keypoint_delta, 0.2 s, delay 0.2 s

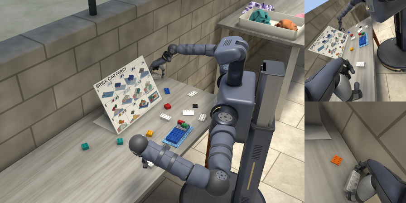R 32 1155 1966, 1 100 -1, -99 1 11, 59, tips 15 9 124, 24 83 126, 6 83 125, -10 40 66, -21 39 59. L -24 1016 1006, 0 100 0, -9 0 -100, 15, tips 17 -26 107, 17 -68 108, 6 -44 74, -10 -40 66, -21 -39 60. Base. Camera 1177, 0 57 82, 100 0 0

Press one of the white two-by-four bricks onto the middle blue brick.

R525455465483500513516499491t504549485i498474495m499474493r500500495l502500495 L500500500501500504500500495t500500500i500500500m500500500r500500500l500500500 B500500500
